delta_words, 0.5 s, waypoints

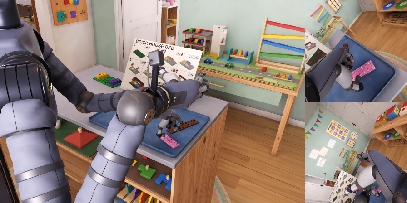R 77 248 622, 0 -3 100, 98 19 1, 96, tips 15 -12 123, 21 106 124, 4 106 125, -13 107 122, -28 104 102. L 76 604 848, 0 100 0, -80 0 -60, 29, tips 16 -17 107, 16 -77 108, 6 -43 74, -10 -40 66, -22 -39 60. Base. Camera 1421, 1 47 88, 100 -2 0

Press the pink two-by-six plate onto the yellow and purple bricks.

R right 0 L left 1 down 37 away 1 tipaway 0t500500500i499500500m500500500r500500500l500500500 B500500500
